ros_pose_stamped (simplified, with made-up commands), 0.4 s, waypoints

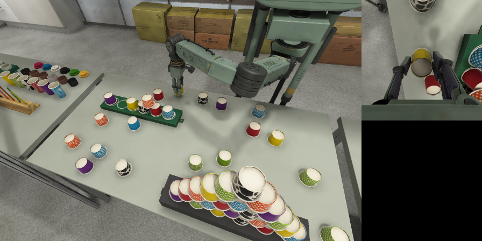R 366 -467 890, 0 -1 -100, 100 -1 0, 51. Base. Camera 1037 -183 1517, -57 -25 -78, -33 94 -7
pose: {position: {x: 0.3664, y: -0.4668, z: 0.8898}, orientation: {x: 0.710, y: 0.704, z: -0.002, w: 0.001}}
gripper: {position: 0.0506}
base: {forward: 0.0000, left: 0.0000, turn_left: 0.000}

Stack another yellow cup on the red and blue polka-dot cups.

pose: {position: {x: 0.4705, y: -0.4888, z: 0.9409}, orientation: {x: 0.710, y: 0.704, z: -0.002, w: 0.002}}
gripper: {position: 0.0501}
base: {forward: -0.0002, left: -0.0002, turn_left: 0.000}
